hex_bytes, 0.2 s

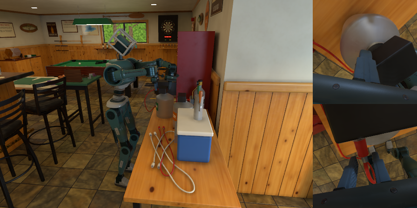R -4 540 1840, 10 99 -2, -27 0 -96, 27. L 120 522 1798, -13 98 -17, -88 -20 -44, 0. Base. Camera 1605, 0 36 93, 100 1 0

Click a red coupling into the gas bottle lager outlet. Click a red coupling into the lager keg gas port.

7C07F77FE7FA718808C01800800800800800800FF4800800800
